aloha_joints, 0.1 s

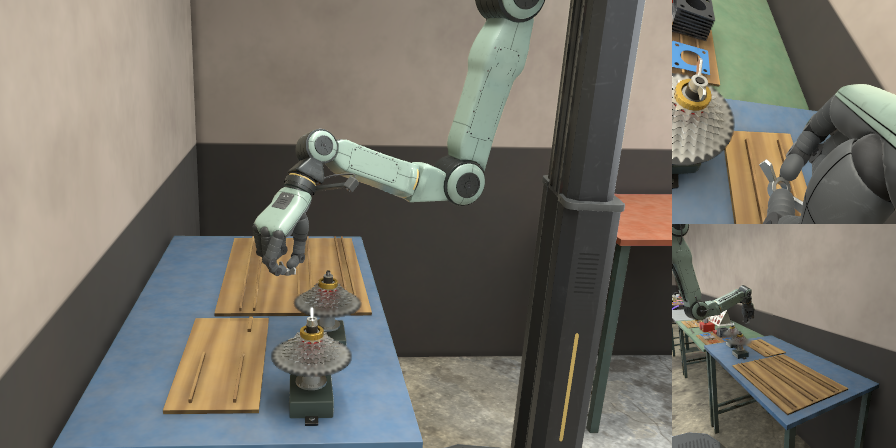R joints -25 7 104 21 -80 -34, 508 293 206, 1 0 -100, 49 87 1, 4, tips 23 39 129, 24 70 131, 8 54 76, -13 52 68. Torso joints 833. Base. Camera 297 1452 678, 9 -95 -30, -99 -10 2
[-0.429, 0.126, 1.808, 0.370, -1.391, -0.598, 0.03, 0.023, 0.039, 0.129, 0.024, 0.070, 0.131, 0.008, 0.054, 0.076, -0.013, 0.052, 0.068, 0.833, 0.000, 0.000, 0.000]

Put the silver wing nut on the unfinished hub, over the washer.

[-0.358, 0.025, 1.933, 0.401, -1.450, -0.649, 0.00, 0.023, 0.047, 0.126, 0.025, 0.062, 0.127, 0.008, 0.053, 0.077, -0.013, 0.052, 0.068, 0.833, 0.000, 0.000, 0.000]
